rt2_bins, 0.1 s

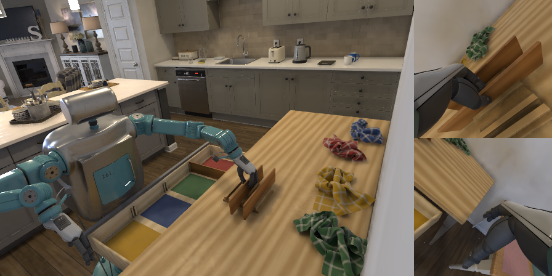R 441 -350 984, 0 0 -100, 100 0 0, 96, tips 15 -12 123, 21 106 124, 4 106 125. L 711 267 924, 0 1 -100, -100 1 0, 3, tips 15 -36 124, 21 -54 125, 4 -54 126. Base. Camera 1173 -566 1616, -56 71 -43, 81 57 -11

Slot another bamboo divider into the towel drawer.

0 128 128 128 128 128 128 0 128 128 128 128 128 128 128 128 128 128 129 130 128 128 128 255 128 128 128 128 128 128 128 128 128 128 128 128
